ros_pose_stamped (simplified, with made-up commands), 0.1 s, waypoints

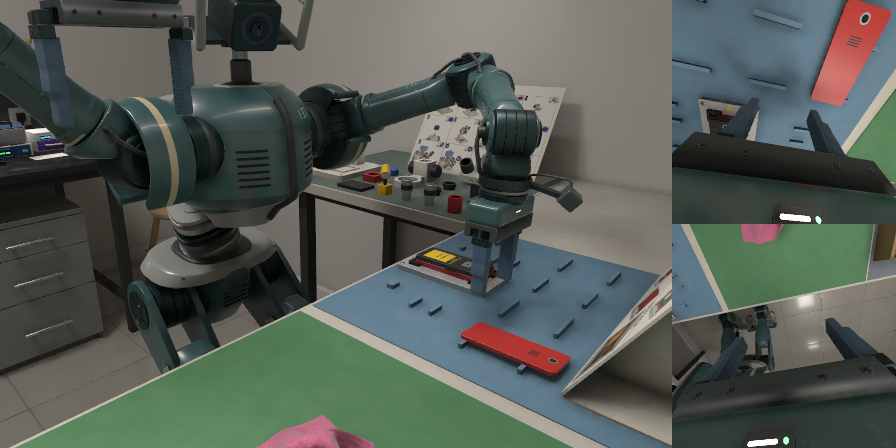R 311 -356 1140, 0 0 -100, 0 -100 0, 110. L 516 53 879, 0 -4 -100, -3 -100 4, 68. Base. Camera 796 -591 1195, -63 70 -33, 74 67 0
right_pose: {position: {x: 0.3113, y: -0.3557, z: 1.1398}, orientation: {x: 1.000, y: 0.000, z: 0.000, w: 0.001}}
right_gripper: {position: 0.1100}
left_pose: {position: {x: 0.5161, y: 0.0534, z: 0.8790}, orientation: {x: 1.000, y: -0.013, z: -0.001, w: 0.019}}
left_gripper: {position: 0.0682}
base: {forward: 0.0000, left: 0.0000, turn_left: 0.000}

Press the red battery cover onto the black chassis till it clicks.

right_pose: {position: {x: 0.3114, y: -0.3557, z: 1.1396}, orientation: {x: 1.000, y: 0.000, z: 0.000, w: 0.000}}
left_pose: {position: {x: 0.5766, y: -0.0133, z: 0.8690}, orientation: {x: 0.999, y: -0.012, z: 0.002, w: 0.032}}
left_gripper: {position: 0.0673}
base: {forward: 0.0005, left: -0.0002, turn_left: 0.000}
